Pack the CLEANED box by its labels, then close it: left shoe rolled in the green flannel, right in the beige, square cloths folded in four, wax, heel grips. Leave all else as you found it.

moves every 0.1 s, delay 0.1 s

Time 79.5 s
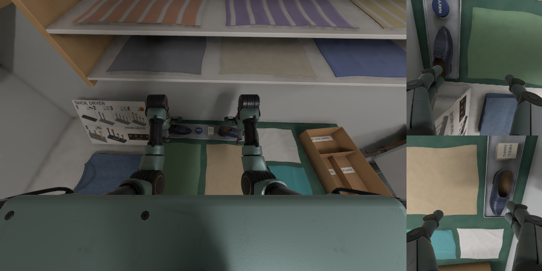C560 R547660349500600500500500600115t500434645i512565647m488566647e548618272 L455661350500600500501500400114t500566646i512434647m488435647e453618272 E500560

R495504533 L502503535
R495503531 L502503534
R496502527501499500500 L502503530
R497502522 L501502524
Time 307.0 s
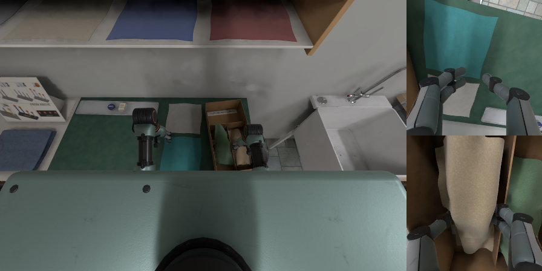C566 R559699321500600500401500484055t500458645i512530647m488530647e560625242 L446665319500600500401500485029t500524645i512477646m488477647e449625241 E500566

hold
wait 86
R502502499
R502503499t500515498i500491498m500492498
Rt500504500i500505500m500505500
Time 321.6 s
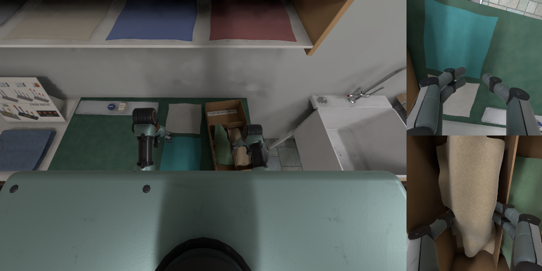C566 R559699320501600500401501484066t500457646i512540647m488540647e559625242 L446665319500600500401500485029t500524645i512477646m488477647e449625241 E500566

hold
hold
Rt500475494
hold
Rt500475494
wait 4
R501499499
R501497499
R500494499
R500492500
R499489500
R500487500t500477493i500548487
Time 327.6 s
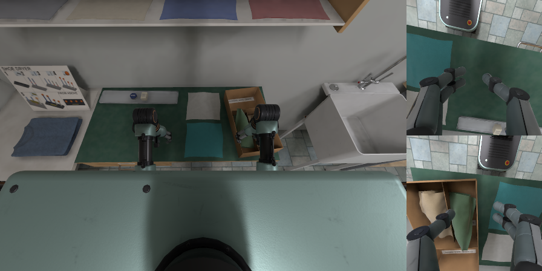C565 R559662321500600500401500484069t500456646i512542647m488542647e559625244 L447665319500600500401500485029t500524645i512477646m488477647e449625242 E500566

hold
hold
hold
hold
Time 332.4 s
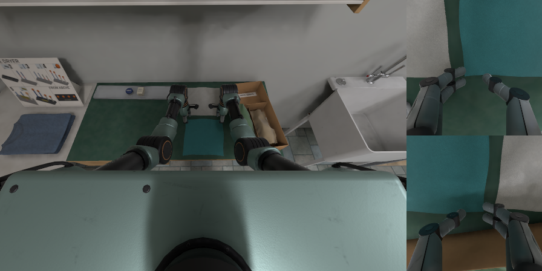C566 R526682363495600499497501600030t500476646i512523647m488523647e542608285 L476683363505600499497499400029t500524645i512477646m488477647e460608286 E500566

R496512501501502497500 L504509501501498503500
R498509499500501497500 L503507500501500503500
R499505499500500498500 L502504499
L500501499500500501500
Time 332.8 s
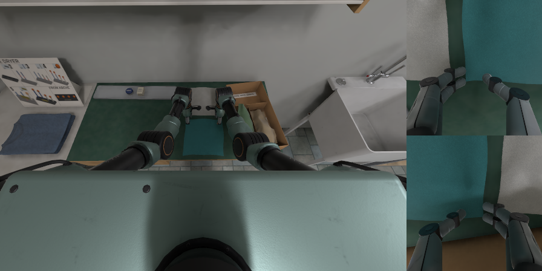C566 R525687364500600499500501600030t500476646i512523647m488523647e541606288 L477687364500600500500500400029t500524645i512477646m488477647e461605289 E500566

R500500498
L500499498
hold
L500499498
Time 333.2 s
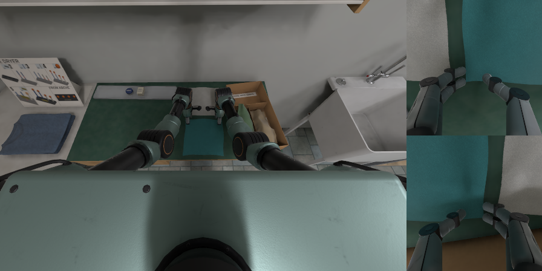C566 R525688363500600500500500600030t500476646i512523647m488523647e541605289 L477688364500600500500500400029t500524645i512477646m488477647e462604290 E500566

hold
R500499499
R500501499 L500501499
R500502499 L500503499
R501504500 L500504499
R501505500 L500505500
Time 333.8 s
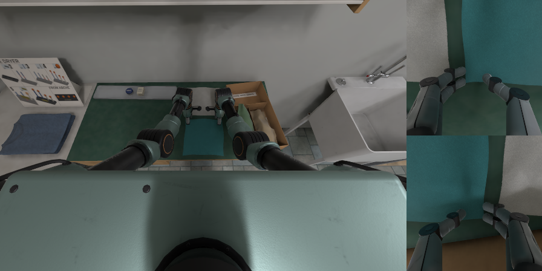C566 R525688363500600500500500600030t500476646i512523647m488523647e541605289 L477689364500600500500500400029t500524645i512477646m488477647e461603291 E500566

R501506500 L500506500
R501507499 L500506500
R501506499 L500506499
R501505499 L500504500
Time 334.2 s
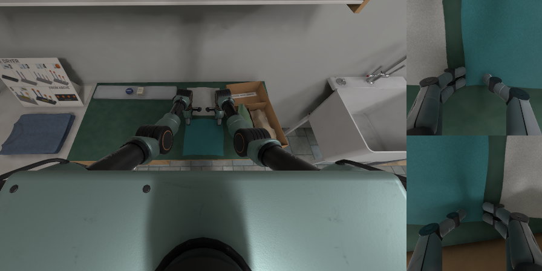C566 R525691364500600500500500600030t500476646i512523647m488523647e541603292 L478692365500600500500500400029t500524645i512477646m488477647e461601293 E500566

R501503499 L500503499
R501501499 L500501499
hold
hold
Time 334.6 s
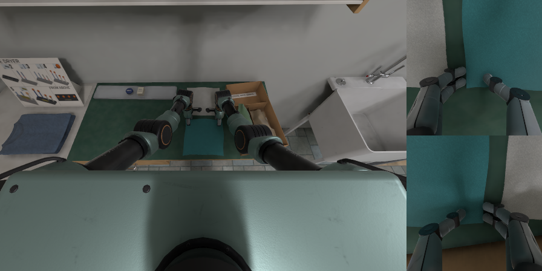C566 R525693365500600500500500600030t500476646i512523647m488523647e542601294 L478693366500600500500500400030t500524645i512477646m488477647e461598297 E500566

Rt500505500i500496500m500496500 L500501497t500496500i500504500m500504500
R500501498i500495500m500495500 Lt500495500m500505500
R500501497t500506500i500495500m500495500 L500502496t500495500i500505500
R500501497t500500499i500495500m500495500 Lt500495500i500505500m500506500
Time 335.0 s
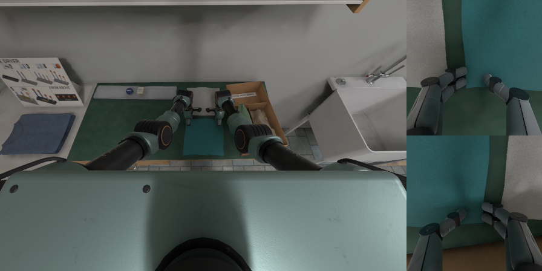C566 R525693365500600499500501600027t500477646i512521647m488520647e542601294 L478693366500600500500500400027t500523646i512480646m488479647e461599296 E500566

Ri500495500m500495500 L500502497t500499500i500505500m500505500
R501501498i500495500m500495500 Lt500501500i500505500m500505500
Ri500495500m500495500 L500502497i500505500m500506500
R500501496i500494500m500494500 L500502496i500505500m500506500
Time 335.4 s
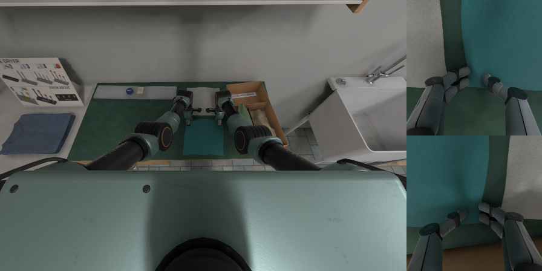C566 R525693364500600500500500600021t500477645i512515647m488515647e542602293 L478693365500600500500500400020t500522646i512485647m488485647e461600296 E500566

R500501495i500494500 L500502494i500505500m500506500
R500501494i500494499m500494499 Li500505500m500507499
R500501493i500494499m500493499 L500502493i500505500m500507499
Ri500494499m500493499 Li500505500m500508499
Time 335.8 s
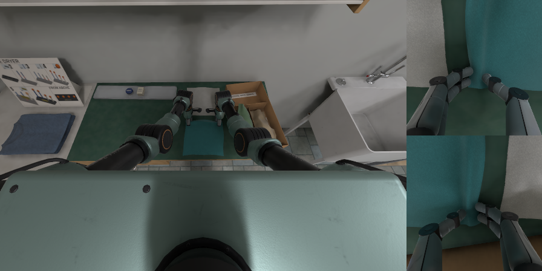C566 R525693364500600500500500600017t500477645i512509647m488513647e541603292 L478693365500600501500501400017t500523646i512490647m488487648e461601293 E500566

R500501495i500495500 L500502493i500505500m500507499
Ri500496501m500494500 Li500501499m500506499
Ri500496501 Li500501499m500505500
Ri500496500m500494500 Lt500499500i500503499m500500499
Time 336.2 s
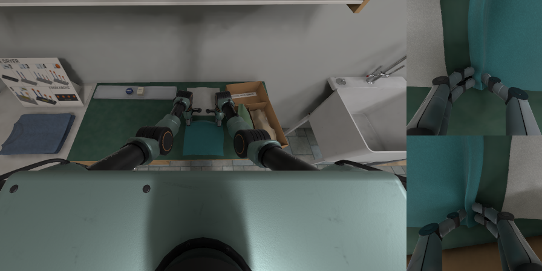C566 R525693363500600500500500600011t500477645i512504647m488507647e541604291 L478693364500600501500501400011t500522645i512492647m488495646e461602292 E500566

Ri500498499m500498499 L500502495t500491497i500510497m500506497
Rt500510497i500491495m500492496 Lt500482493i500516493m500513493
Rt500520493i500484491m500486492 Lt500476489i500520490m500517491
Rt500524489i500481489m500483490 Li500517491m500515492
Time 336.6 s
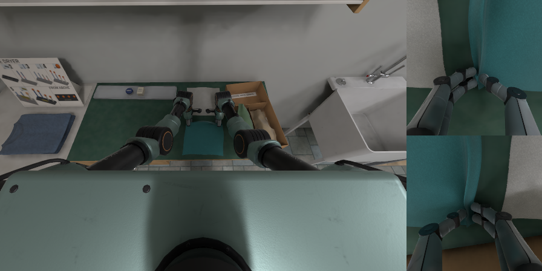C566 R525693363500600500500500600006t500478645i512501646m488502646e541604291 L478693364500600500500500400000t500515643i512497645m488500644e461602292 E500566

Rt500519491m500487492
Ri500485492 Lt500482491
Rt500518492m500488494
R501499498
R501497497500500501500 L499499496500500499500
R501495496500500503500t500519491m500488493 L499496495500500497500
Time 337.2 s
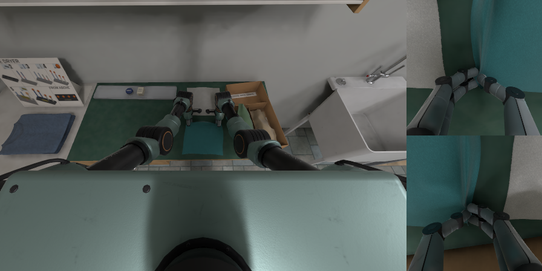C566 R525693363500600500500500600000t500485643i512496644m488496643e541604291 L478693364500600500500500400000t500513643i512499645m488501644e461602292 E500566

R501492495500500505500 L498493494500500495500
R501489495501500507500 L498489493500500493500
R501487493501500509500 L498487492500500491500
R502485491501500510500 L498485490501500490500
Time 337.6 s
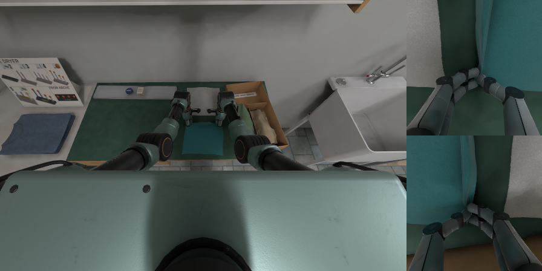C566 R525691361493600500500500600000t500485643i512496644m488496643e543608286 L478691362507600500500500400000t500512642i512501644m488501645e460607287 E500566

R502485489501500510500 L498486489502500490500
R502486488502500510500 L498486488502500490500
R501487487503500510500 L498486487502501490500
R501487486503499510500 L498486486503501490500
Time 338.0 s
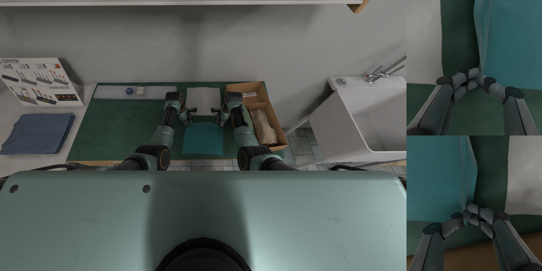C566 R526685357479598502500498600000t500485643i512496644m488496643e546614278 L478685358521598502500502400000t500512642i512501644m488501645e457613279 E500566

R502488485503499509500 L499488485503500491500
R502488485504499508500 L498489485504500492500
R501489484504500506500 L498489485504501494500
R501490484504500505500 L498490484504501494500
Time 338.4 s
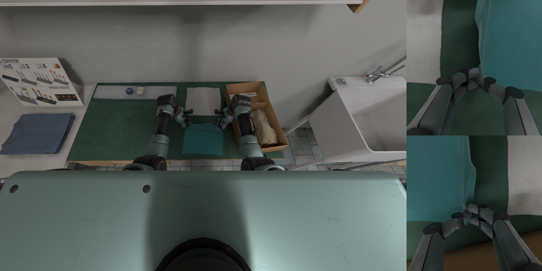C566 R526680352467594506500493600000t500485643i512496644m488496643e549619269 L477680353533594507500507400000t500512642i512501644m488501645e454618269 E500566

R501491484505499505500m500487493 L499491484505501495500
R502492483506499505500 L499492483505500495500
R502494483506499504500 L499493483506500496500
R501496482506500504500 L498495482507501497500
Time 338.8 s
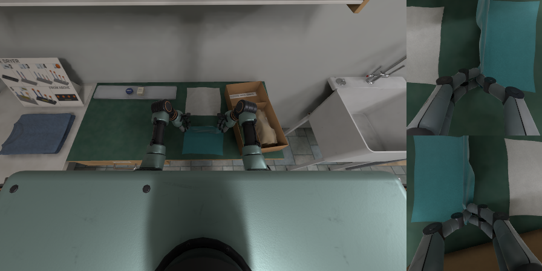C566 R526676346460591513500486599000t500485643i512496644m488496644e551622259 L477676347540591513500514401000t500512642i512501644m488501645e452622260 E500566

R501497482507500503500t500519491 L499498481507501497500
R501498482507499502500 L499499483506500497500
R501499488 L499499488504500498500
L499499495502500500500t500483492
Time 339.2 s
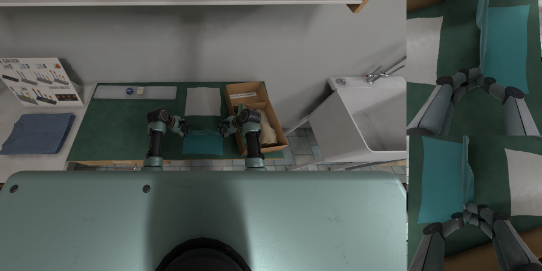C566 R526675339456587521500477597000t500485643i512496644m488496644e552624248 L477675340544587520500523403000t500512642i512501644m488501645e452624248 E500566

hold
R501501501500500500500 Lm500515492
Li500515492
Lm500516491
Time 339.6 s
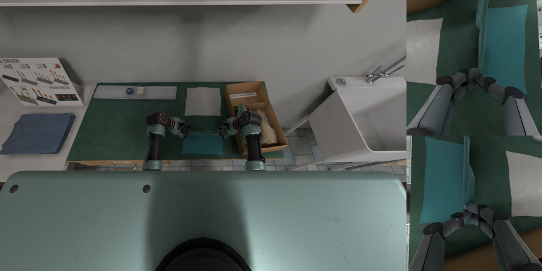C566 R526675338455587522500476597000t500485643i512496644m488496644e552624246 L477675339544587522500524403000t500512642i512501644m488500645e452624246 E500566

hold
R501500498501500500500 L499500498501500500500t500482491
R502501493503500501500 L499501493503500499500
R502502486505500501500 L499502487505501498500
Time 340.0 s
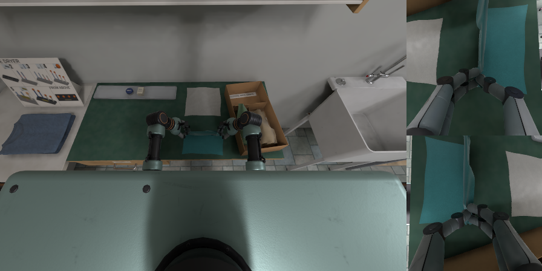C566 R526675338455587522500475597000t500485643i512496644m488496644e552624246 L477675339544587522500525403000t500512643i512501644m488501645e452624246 E500566

R501504482507500501500 L499504482507501498500
R500505481508500502500 L499506481508500499500
R501507482507499502500 L499507482507500499500
R502509483507499501500 L499508483507501499500
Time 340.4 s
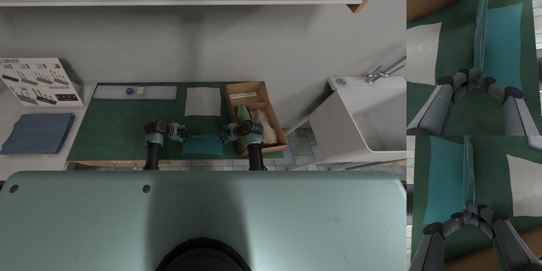C566 R526676332453583529500467594000t500485643i512496644m488496644e552624236 L477677333547583529500533406000t500512643i512501645m488501645e451624236 E500566

R501510484507500501500 L499510484507501499500
R501510484507500501500 L499511484507500499500
R501510484507500500500 L499510485507500499500
R501511485507500500500 L499510485507500500500
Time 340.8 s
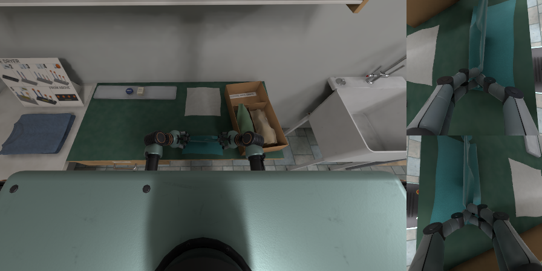C566 R526680326451579536500458591000t500486643i512496644m488496644e553623226 L477680327548580537500542409000t500512643i512501645m488501645e450623226 E500566

R501512485507500500500 L499512485507500500500
R501512486507500500500 L499512486507500500500
R501512487507500500500 L499512487507500500500
R501511489506500500500 L499510489506500500500
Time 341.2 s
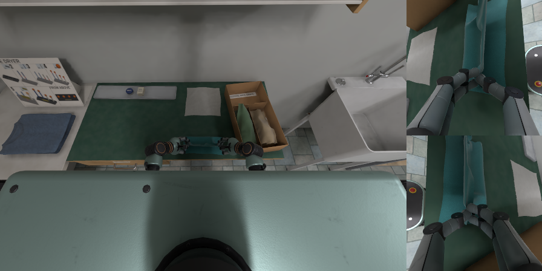C565 R526684321451575544500450587000t500486643i512496644m488496644e554621218 L477685321549575544500550414000t500511643i512501645m488501645e450621219 E500566

R501508491505500500500 L499508491505500500500
R501505494 L499505494
R501503497502500499500 L499503497
R501502499
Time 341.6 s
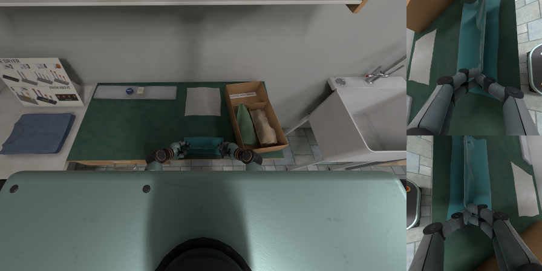C565 R526688317451572549500444583000t500486643i512496644m488496644e554620214 L477688318549572549500556417000t500511643i512501645m488501645e450620214 E500566

hold
L498500500501500501500
hold
L499500500
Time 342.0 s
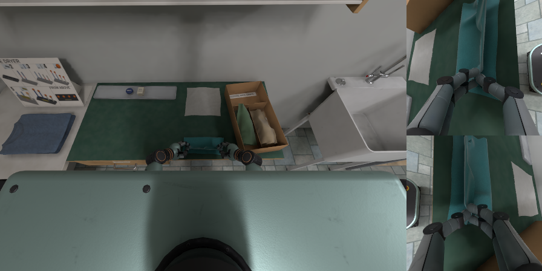C565 R526688317451572550500443582000t500486643i512496644m488496644e554620213 L477688318549572549500556417000t500511643i512501645m488501645e450620214 E500566

L499500500500500500500
hold
R501501501 L499501500
R501502501 L499502501
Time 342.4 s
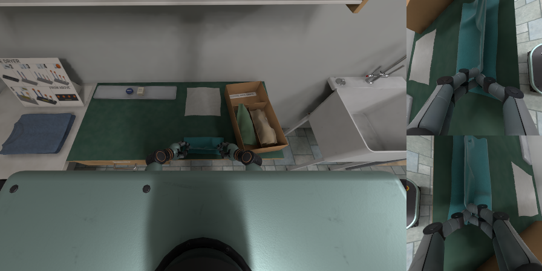C565 R526688317451572550500443582000t500486643i512496644m488496644e554620213 L477688318549572549500556417000t500511643i512501645m488501645e450620214 E500566

R501503502 L499503502
R501504502 L499504502
R501504502 L499504502
R501503501 L499503502
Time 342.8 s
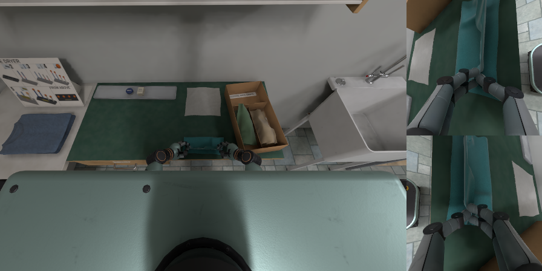C565 R526689318451572550500443582000t500486643i512496644m488496644e554620214 L477689318549572549500557417000t500511643i512501645m488501645e449620215 E500566

hold
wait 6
Rt500518491i500487492m500489493 Lt500484492i500513492m500514492
Rt500510496i500500497m500501498 Lt500492497i500502497m500503497
Rt500498501i500517502m500517502 Lt500504501i500486501m500487501
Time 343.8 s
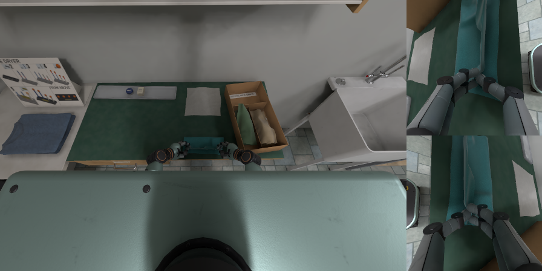C565 R526690318451572550500443582000t500486643i512496644m488496644e554620215 L477690319549572549500556417000t500512643i512501645m488501645e449620215 E500566

Rt500492502i500522502m500519502 Lt500510503i500480502m500480502
Rt500489503i500523502m500524503 Lt500513504i500479502m500479502
Rt500493502i500514501m500514502 Lt500509502i500487501m500487501
Ri500506501 Lt500503500i500495500m500495500
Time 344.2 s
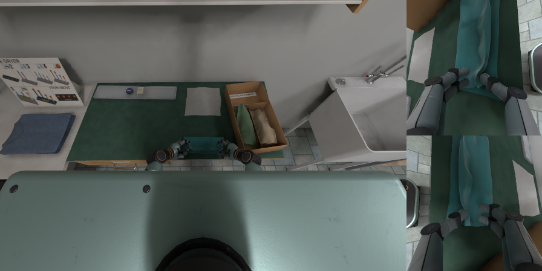C565 R526690318451572549500443582022t500479645i512518646m488517646e554620215 L477690319549572549500557418023t500521646i512481646m488481647e449620215 E500566

Ri500501500
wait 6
R500500499498500500500 L500499499498500500500
R500500499495500500500 L500499498496500500500
R500499498492500500500 L500499498493500500500
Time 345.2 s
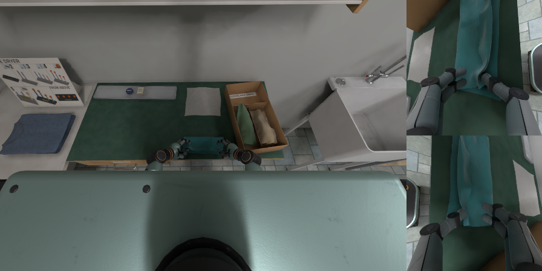C565 R526690318451572549500444583027t500477646i512521647m488521647e554620215 L477690319549573549500556417026t500522645i512479646m488479647e449621216 E500566

R500499498490500500500 L500500498490499500500
R500499497489500500500 L500500498488499501500
R500500497488500500500 L500500497488500501500
R500500496488500499500 L500499496488500500500
